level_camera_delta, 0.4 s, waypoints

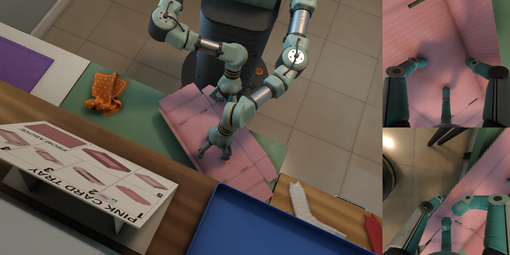R 179 1183 596, -4 91 -42, -65 -35 -68, 12, tips 0 -3 148, 17 10 108, -17 10 109. L 110 1165 401, -26 95 -18, -79 -31 -53, 84, tips 0 50 147, 43 -25 146, -43 -25 146. Base. Camera 1191, 3 92 39, 100 -3 0

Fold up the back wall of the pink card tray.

R495479496500500500501t500506497i500500500m500500500 L501517501501500501510t500501500i504490501m497494502 B500500500
